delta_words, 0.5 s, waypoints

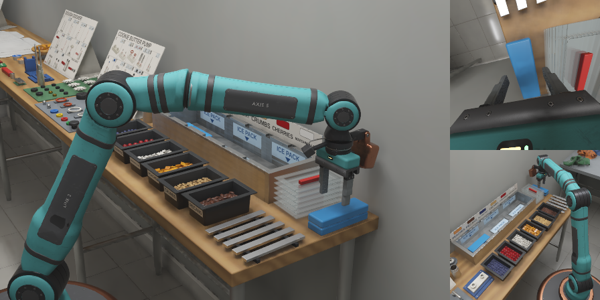R 275 693 1383, -1 100 0, -55 0 84, 70. Camera 782, 0 38 92, 100 1 0

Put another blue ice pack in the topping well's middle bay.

R right 7 down 44 away 4 tipaway 0
